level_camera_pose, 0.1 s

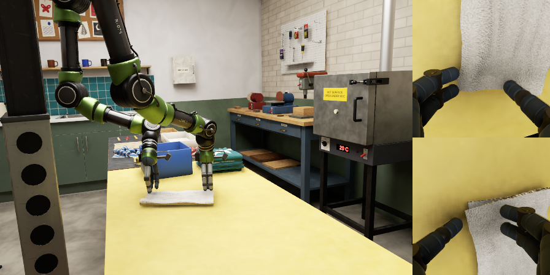R -8 395 1155, 2 94 -33, -5 -33 -94, 44, tips 0 -31 145, 12 30 146, -12 30 146. L -229 385 1148, 2 99 -12, -6 -12 -99, 52, tips 0 35 146, 12 -34 146, -12 -34 147. Base. Camera 1227, -1 17 99, 100 4 0
R498599539502594467495467406044t500500500i500500500m500500500 L443596537502599488494488401052t500500500i500500500m500500500 B500500500

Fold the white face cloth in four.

R498599540502594467495467406044 Lt500501500
